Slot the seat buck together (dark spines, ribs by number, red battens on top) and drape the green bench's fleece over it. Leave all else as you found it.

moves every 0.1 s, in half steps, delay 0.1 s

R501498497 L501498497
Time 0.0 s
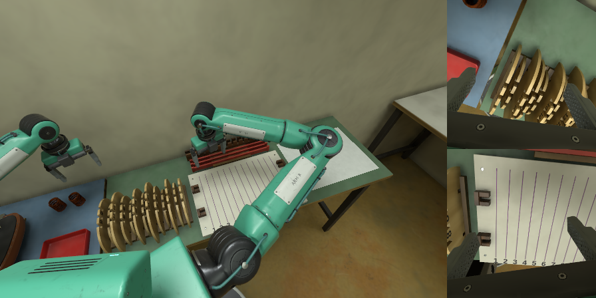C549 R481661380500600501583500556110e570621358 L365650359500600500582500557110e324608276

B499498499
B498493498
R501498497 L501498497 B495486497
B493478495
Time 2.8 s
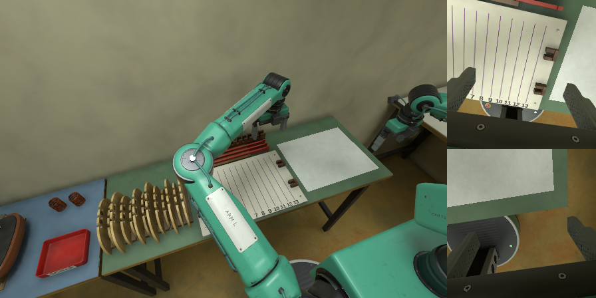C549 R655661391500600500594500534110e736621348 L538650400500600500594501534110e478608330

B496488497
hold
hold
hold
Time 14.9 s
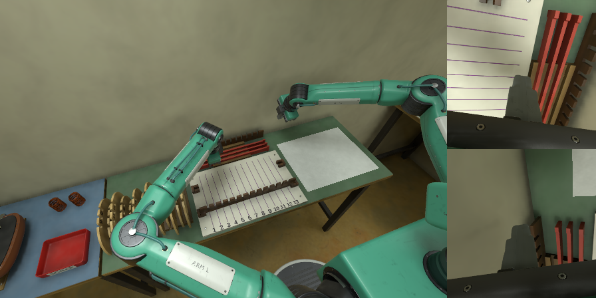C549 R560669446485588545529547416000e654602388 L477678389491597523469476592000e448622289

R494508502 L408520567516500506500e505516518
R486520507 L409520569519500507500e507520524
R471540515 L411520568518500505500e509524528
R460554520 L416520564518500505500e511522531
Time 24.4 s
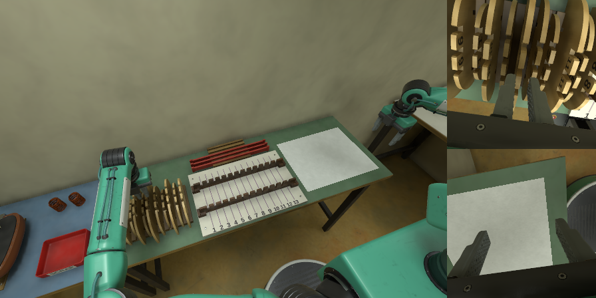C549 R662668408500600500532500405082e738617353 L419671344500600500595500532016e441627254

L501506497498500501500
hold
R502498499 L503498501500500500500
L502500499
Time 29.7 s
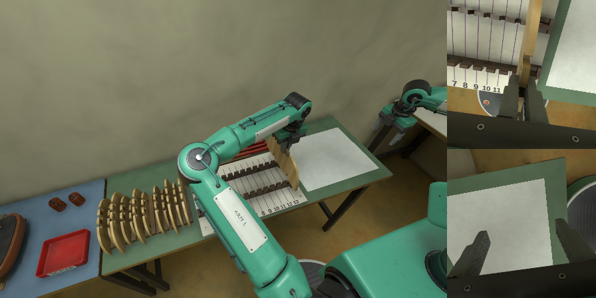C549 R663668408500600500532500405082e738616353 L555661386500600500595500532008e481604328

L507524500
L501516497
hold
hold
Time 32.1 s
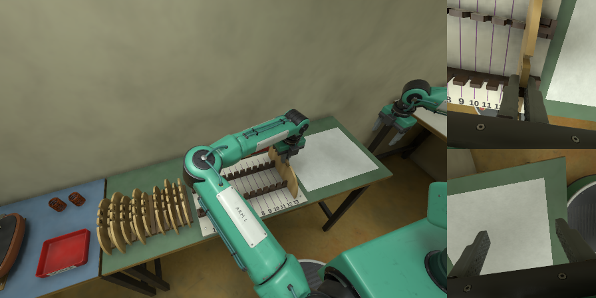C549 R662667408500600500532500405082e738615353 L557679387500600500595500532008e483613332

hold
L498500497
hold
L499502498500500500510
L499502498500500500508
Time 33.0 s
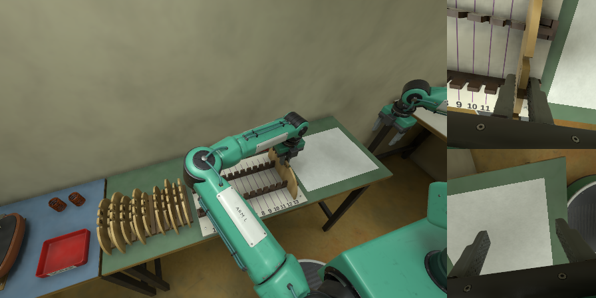C549 R662667408500600500532500405082e738615353 L557681387500600500595500532016e482614333

L498466497
L499438498
L498412497e505460489
L483396492e498450479
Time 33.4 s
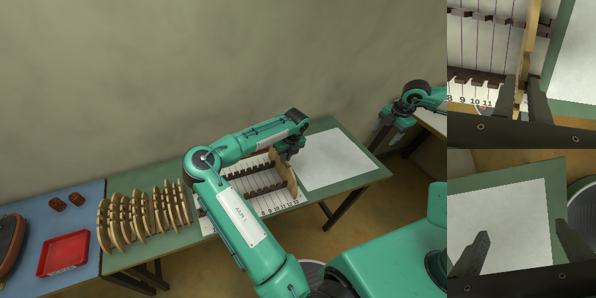C549 R662667408500600500532500405082e738615353 L557677387500600500595500532016e482611332

L464396486e486452468
L435418479
L410446471
L393478466
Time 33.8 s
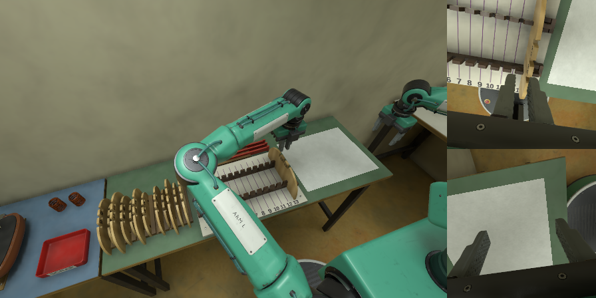C549 R663667408500600500532500405082e738615353 L550655384500600500595500532016e479602325

L388498463e432514432
L388510463e436518430
L389510464e440522429
L389512464e445526429
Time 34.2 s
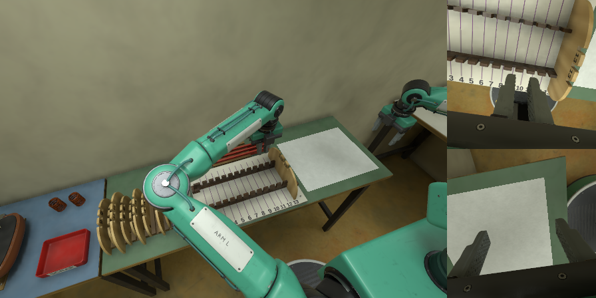C549 R662667408500600500532500405082e738616353 L528653377501600500595499532016e464604310

L389512464
L386512464
L386512464
L389512464e466522429
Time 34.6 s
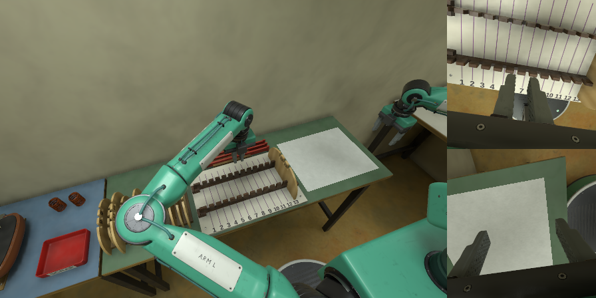C549 R662667408500600500532500405082e738616353 L508655371501600500595499532016e453611294

L389510464
L389508464
L389512464
L390512466
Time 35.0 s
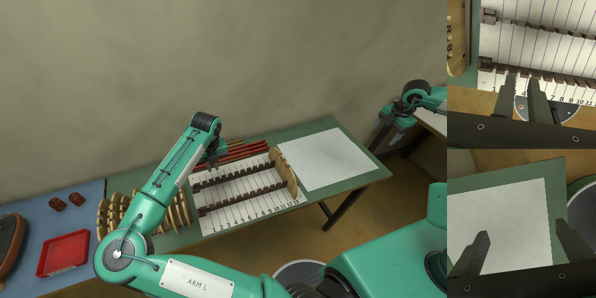C549 R662667408500600500532500405082e738616353 L481658363501600500595499532016e446616278

L390510466e487518446
L392510465e491512451
L389510464499500503500
L389512464
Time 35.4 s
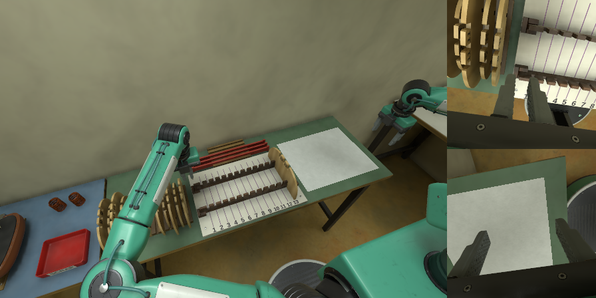C549 R662667408500600500532500405082e738616353 L458661356501600500595499532016e443621265

L389512464
L392510465
L390510463
L392510465e499506484
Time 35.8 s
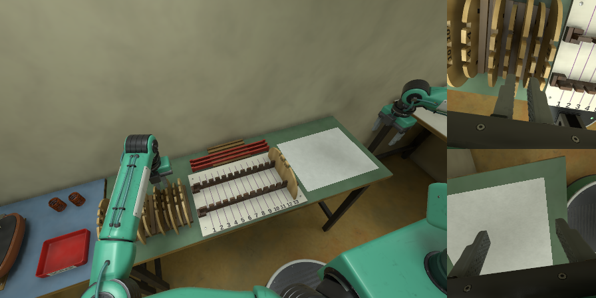C549 R662667408500600500532500405082e738616353 L435664348500600499595500532016e441625257

L390510466e500498490
L391508468
L390510466
L395510467
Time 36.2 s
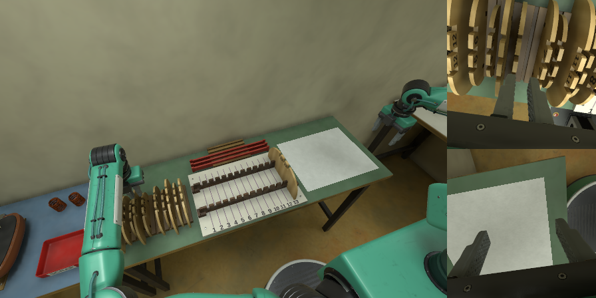C549 R662667408500600500532500405082e738616353 L412666341501600499595500532016e441626255

L401510468
L421512476
L446514484
L471522493
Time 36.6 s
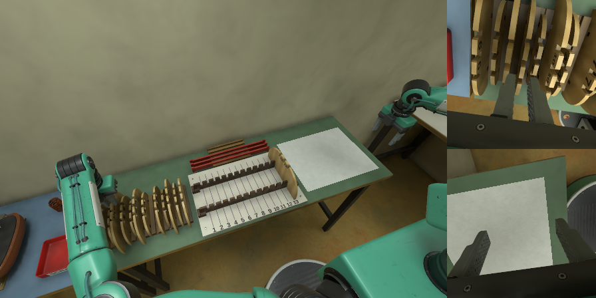C549 R662667408500600500532500405082e738616353 L393669335501600499595500532016e441627257

L488524496
L499518498
hold
hold
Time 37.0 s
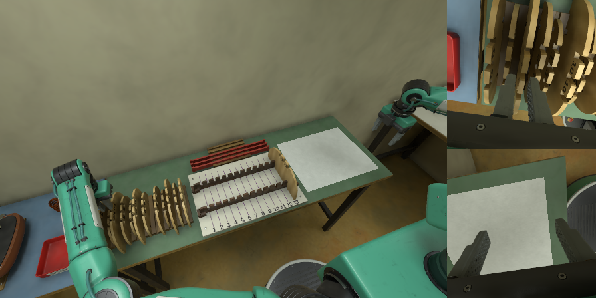C549 R662667408500600500532500405082e738616353 L387674333500600499595500532016e441628258

hold
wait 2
L504498499
hold
L504496499
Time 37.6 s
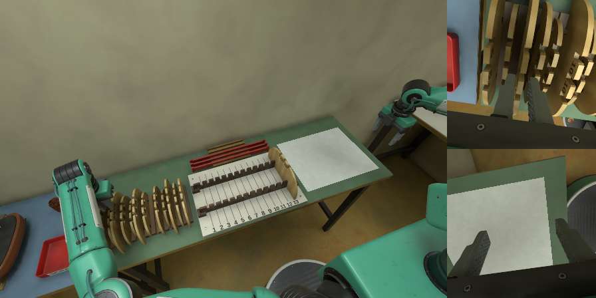C549 R662667408500600500532500405082e738616353 L388674334500600499595500532016e441628258

hold
hold
L502510496
L502522496502500499500
L501532494e499504498
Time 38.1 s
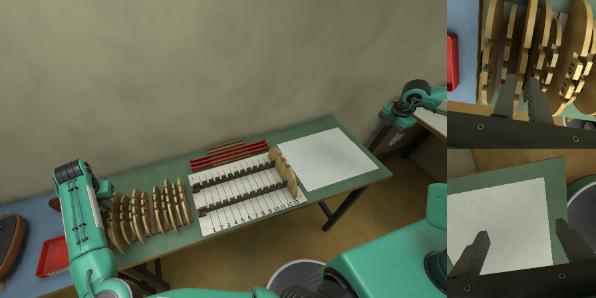C549 R662667408500600500532500405082e738616353 L388675334500600499595500532016e441629258

L502534496e498502501
L503532498
L504526499
L502514499
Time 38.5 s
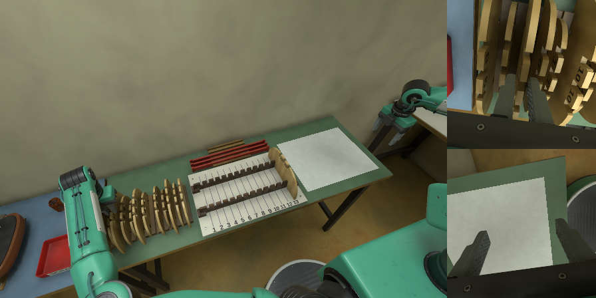C549 R662667408500600500532500405082e738616353 L388682333500600500595500532016e441630257

hold
hold
L502496499500500500491
hold
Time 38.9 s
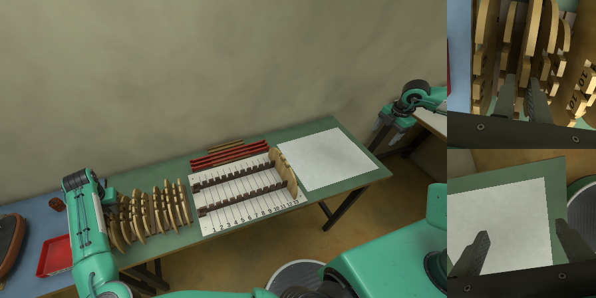C549 R662667408500600500532500405082e738616353 L388684333500600500595500532016e441630256

hold
hold
L502494499500500500497
L502482499500500500505
L502462499
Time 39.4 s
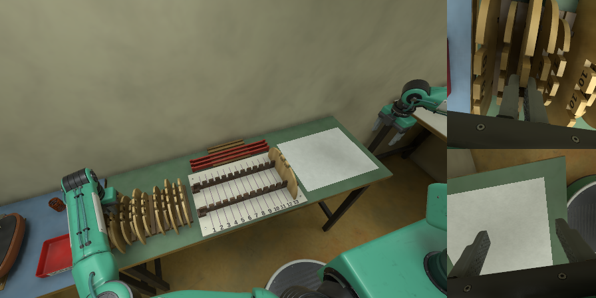C549 R662667408500600500532500405082e738616353 L388684333501600500595500532008e441630257

L502432499
L503406498
L507390500
L513386501e506460520
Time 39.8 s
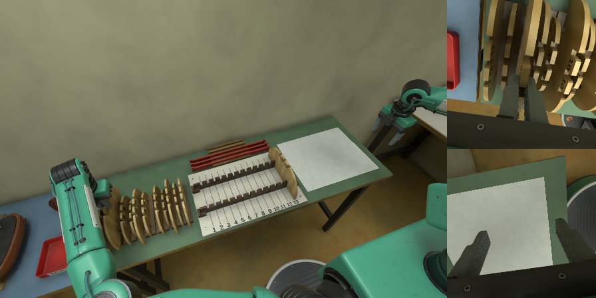C549 R662667408500600500532500405082e738616353 L388669333501600500595499532008e441628258

L534392508
L561406514
L586440524
L602470530
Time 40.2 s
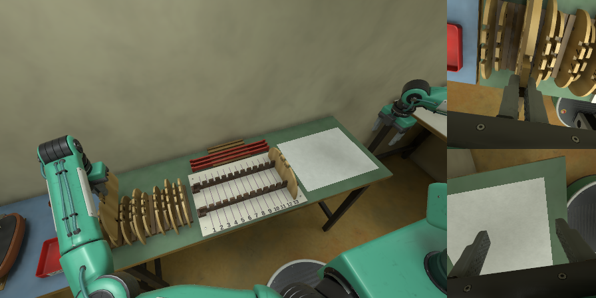C549 R662667408500600500532500405082e738615353 L394651335500600500595500532008e442621259

L612494530
L615506531e500500493
L616512532e501496502
L615510533e501498512
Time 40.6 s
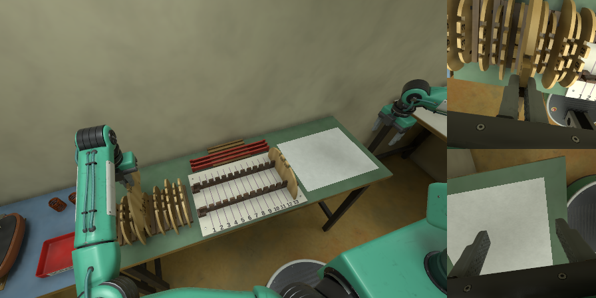C549 R662667408500600500532500405082e738615353 L419648343500600500595500532008e442621257

L615510533e501500519
L615512533e502492525
L615514533e504490531
L615510533e506488537
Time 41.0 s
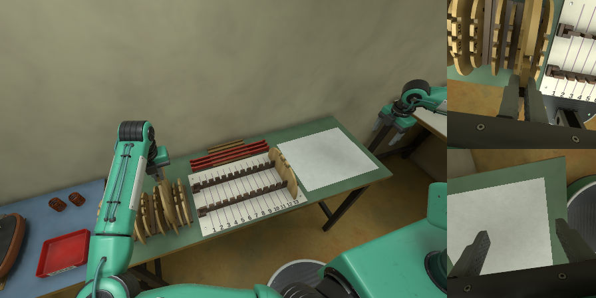C549 R662667408500600500532500405082e738615353 L442650350500600500595500532008e442620260

L616510532e508486543
L616510532
L613512532
L613512532
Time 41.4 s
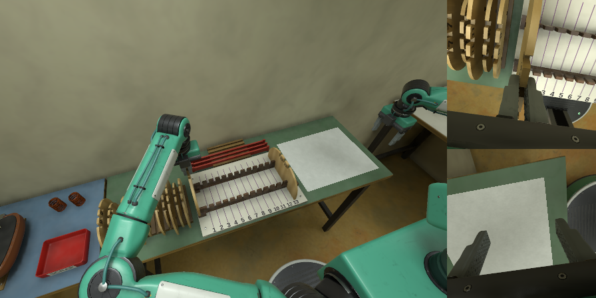C549 R662667408500600500532500405082e738616353 L463652356500600500595500532008e444617268

L612512533e518482565
L613510532e523476569
L613508532e528478573
L612510530e532480575
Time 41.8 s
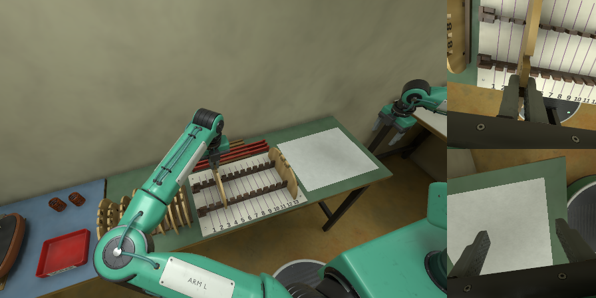C549 R662667408500600500532500405082e738615353 L486655364500600500595500532008e447614281

L611510531
L611510531
L611510531
L611508531e554484584
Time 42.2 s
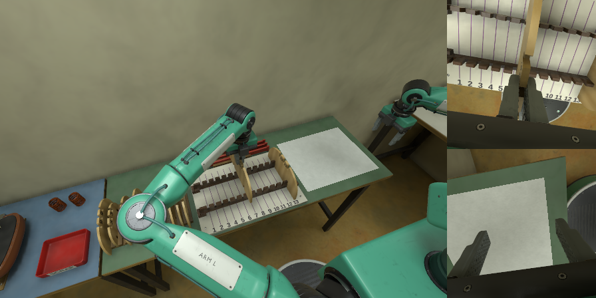C549 R662667408500600500532500405082e738615353 L512658372500600500595500532008e454610296

L611508531e561482582
L611508531e565486582
L607508529e567490578
L598510527e564496570
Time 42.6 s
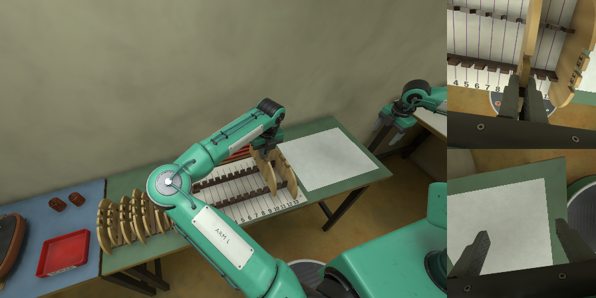C549 R662667408500600500532500405082e738616353 L535660379500600500595500532008e466607313

L577512520e553500553
L552516513
L526522506
L510526500
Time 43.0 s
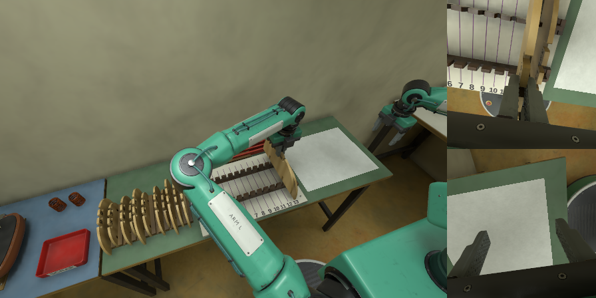C549 R663668408500600500532500405082e738616353 L550663384500600500595500532008e477606325

L501518497
hold
hold
hold
hold
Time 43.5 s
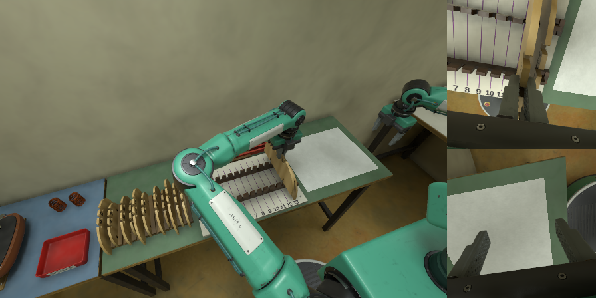C549 R662667408500600500532500405082e738616353 L551667384500600500595500532008e478608326

hold
L495498496
L495498496
hold
hold
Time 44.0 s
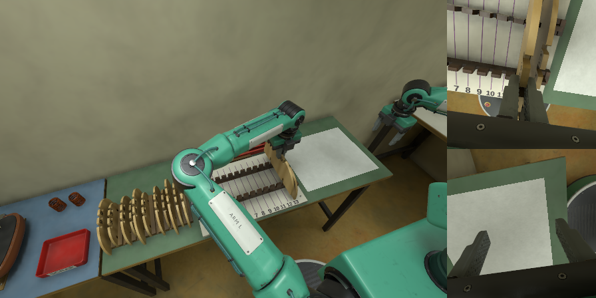C549 R662667408500600500532500405082e738616353 L550667384500600500595500532008e477608326

L498508501
L497518502498500501500
L497526502
L497528499
L499530496
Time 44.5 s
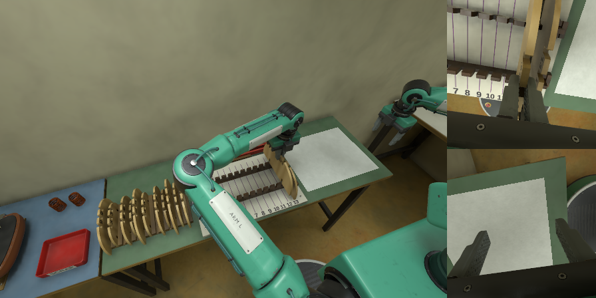C549 R662667408500600500532500405082e738616353 L550670385500600499595501532008e478610327

L499530496
L499530498e502512506
L499530498e502510506
L499528498
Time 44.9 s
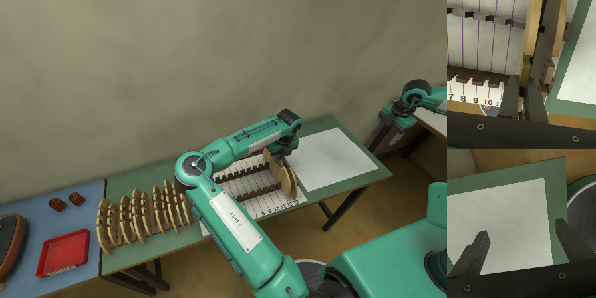C549 R662667408500600500532500405082e738616353 L550677385500600499595501532008e477613328

L498524497
L499512496
hold
hold
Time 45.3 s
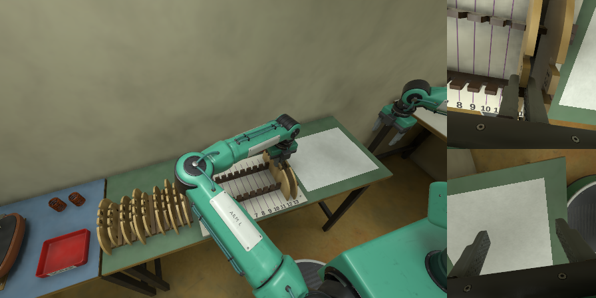C549 R662667408500600500532500405082e738615353 L550682384500600499595501532008e477615328

L499500498500500500510
L499500498500500500508
hold
hold
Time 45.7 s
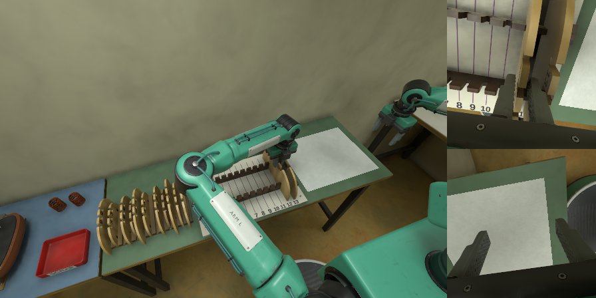C549 R662667408500600500532500405082e738615353 L550682385499600499595501532016e477615329

L499496496
L498484497
L499464498
L499434498
L495410496
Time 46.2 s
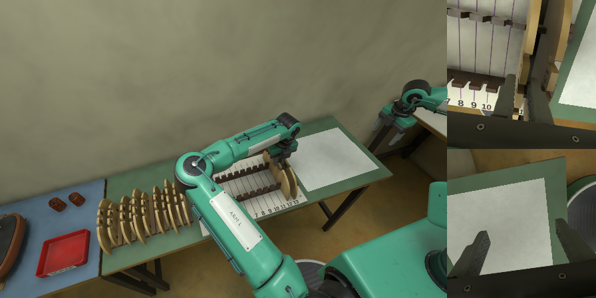C549 R662667408500600500532500405082e738615353 L550679385500600499595501532016e477613328

L480396492e495452475
L459398486e483454464
L428424476e461474449
L404458469e443494437
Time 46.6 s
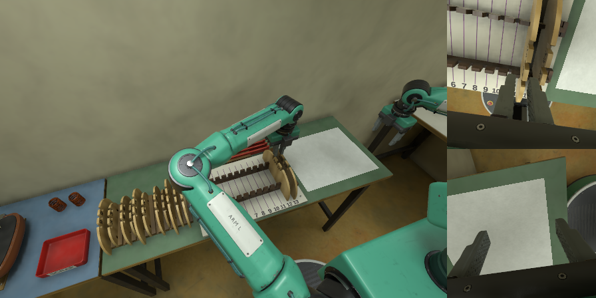C549 R663668408500600500532500405082e738616353 L546659383500600499595500532016e476605323

L390490466
L387506465
L387518465
L387518465e445526426
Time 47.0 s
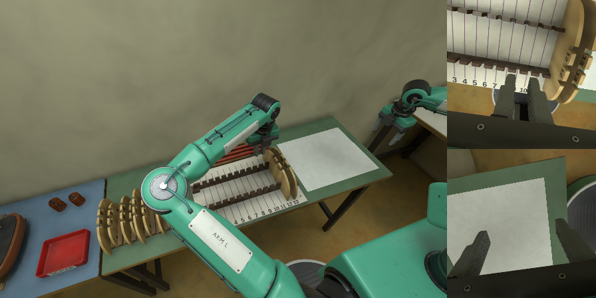C549 R662667408500600500532500405082e738615353 L528654378500600500595500532016e463606309

L387518465
L389516464
L389518464
L387518465500502500500e465528427
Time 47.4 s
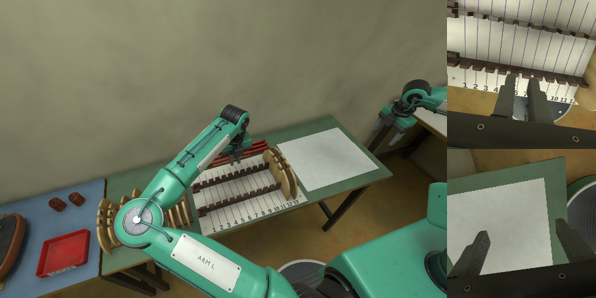C549 R662667408500600500532500405082e738616353 L502659370500600499595500532016e452612292

L388518467e472524430
L390518466e477522434
L390518466
L390516466
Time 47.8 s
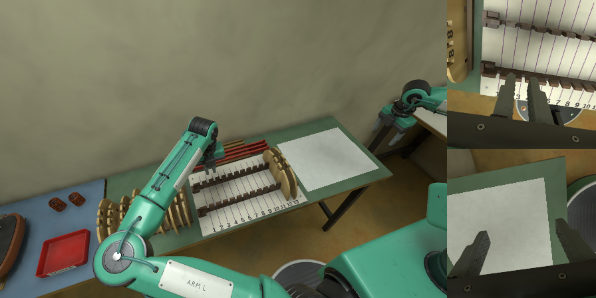C549 R662667408500600500532500405082e738616353 L479663363501600499595500531016e445618277

L387518465
L390518466
L393516466e492518457
L401516468e495512465
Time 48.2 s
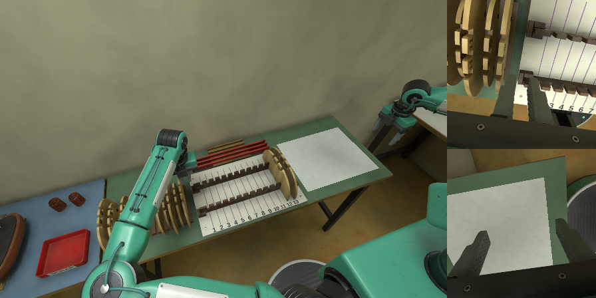C549 R662667408500600500532500405082e738616353 L455667356501600499595500531016e442624265

L421518476e498508475
L446522484
L472524490
L489526495
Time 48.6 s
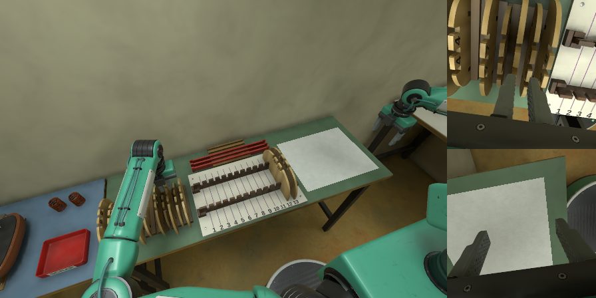C549 R662667408500600500532500405082e738616353 L438671351501600499595500531016e441626259

L499518498
hold
hold
hold
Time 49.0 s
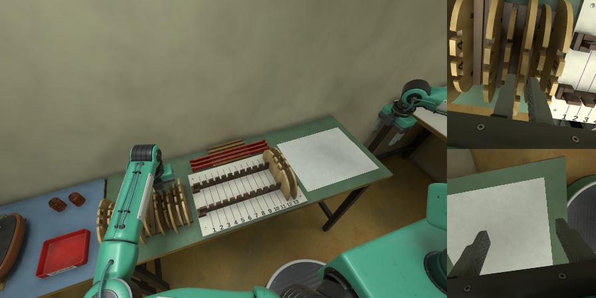C549 R662667408500600500532500405082e738616353 L437675350500600499595500531016e441627258

hold
hold
L503498498
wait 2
L502498499
hold
L502500499
L502508496502498499500
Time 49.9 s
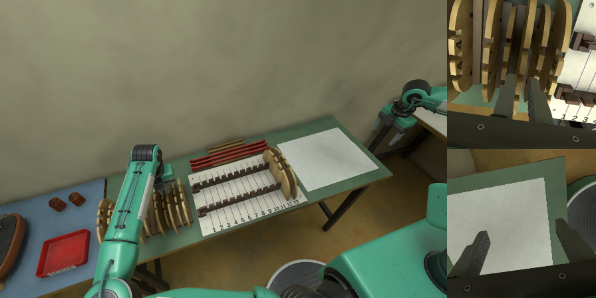C549 R662667408500600500532500405082e738616353 L437675350500600499595500531016e441627258

L503520493
L501530494
L501534497
L502532499
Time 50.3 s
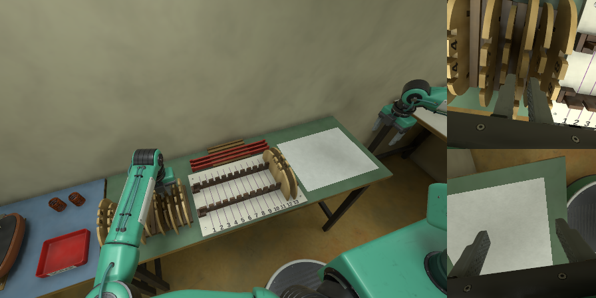C549 R662667408500600500532500405082e738616353 L437680350501600500595499532016e441629257

L502526499
L501514497
hold
L502498499
